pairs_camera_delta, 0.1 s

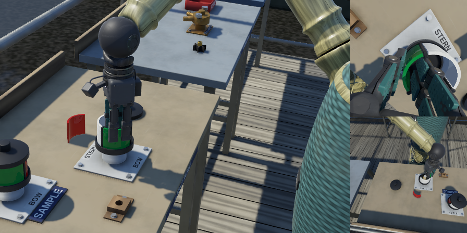R -134 33 1156, -7 86 50, -33 -49 81, 20. Camera 722, 8 -86 -50

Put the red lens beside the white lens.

position x=+0 y=-3 z=-2 rotation rx=+0.1 ry=+0.0 rz=+0.0 grip=+8
